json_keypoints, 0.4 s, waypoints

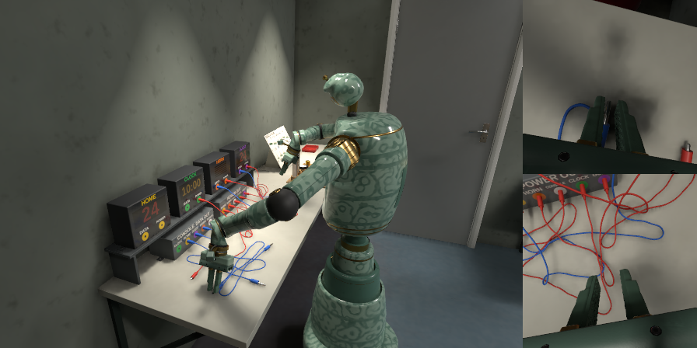R 411 -167 212, 41 0 -91, 1 -100 0, 26. L 408 557 27, 0 37 -93, 100 -1 0, 14. Base. Camera -93 1262 753, 38 -86 -34, -92 -40 -2
{"right": {"points": [362.6, -166.9, 321.6, 411.1, -144.0, 211.8, 411.4, -190.0, 212.0]}, "left": {"points": [407.2, 513.1, 138.2, 424.9, 557.0, 26.6, 390.7, 557.3, 26.6]}, "base": [0.0, 0.0, 0.000]}

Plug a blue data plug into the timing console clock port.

{"right": {"points": [362.8, -166.8, 321.6, 411.1, -144.1, 211.7, 411.4, -190.0, 211.9]}, "left": {"points": [406.6, 512.0, 130.9, 424.5, 556.0, 19.4, 390.2, 556.3, 19.2]}, "base": [0.2, 0.0, -0.001]}
